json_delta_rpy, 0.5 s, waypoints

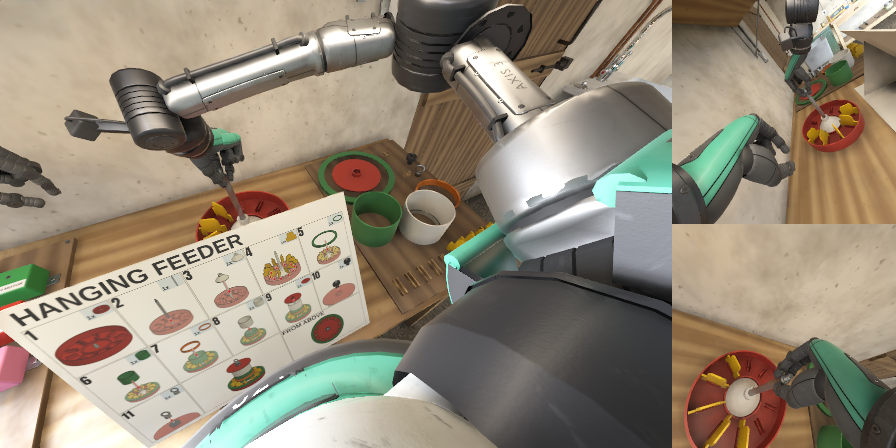R 510 -35 197, 3 -1 -100, 89 -46 3, 4, tips 15 37 124, 24 55 125, 5 56 126, -10 43 56, -22 41 51. L 559 230 239, 6 -34 -94, -16 93 -34, 5, tips 15 -33 125, 16 -61 126, 6 -44 75, -10 -40 66, -22 -39 60. Base. Head -31 50. Camera 89 -40 519, 50 -33 -80, -52 -85 3

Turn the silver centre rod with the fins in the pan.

{"right": {"position": {"x": -0.6, "y": 0.4, "z": -0.4}, "rotation": {"roll": 0.0, "pitch": 0.0, "yaw": 0.2}, "grip": 0.00, "thumb": {"thumb_x": 0.4, "thumb_y": 20.9, "thumb_z": -8.1}, "index": {"index_x": -2.7, "index_y": -11.1, "index_z": -4.7}, "middle": {"middle_x": -0.1, "middle_y": -10.3, "middle_z": -5.0}, "ring": {"ring_x": -0.1, "ring_y": 0.2, "ring_z": -0.4}, "little": {"little_x": 0.4, "little_y": 0.0, "little_z": 0.1}}, "left": {"position": {"x": -0.7, "y": -0.2, "z": 0.4}, "rotation": {"roll": 0.1, "pitch": 0.1, "yaw": 0.0}, "thumb": {"thumb_x": 0.1, "thumb_y": -0.1, "thumb_z": -0.1}, "index": {"index_x": -0.1, "index_y": -0.4, "index_z": 0.0}, "middle": {"middle_x": -0.1, "middle_y": 0.1, "middle_z": -0.5}, "ring": {"ring_x": 0.2, "ring_y": -0.2, "ring_z": -0.4}, "little": {"little_x": 0.2, "little_y": 0.0, "little_z": 0.0}}, "base": {"forward": 0.1, "left": 0.1, "turn_left": 0.0}}
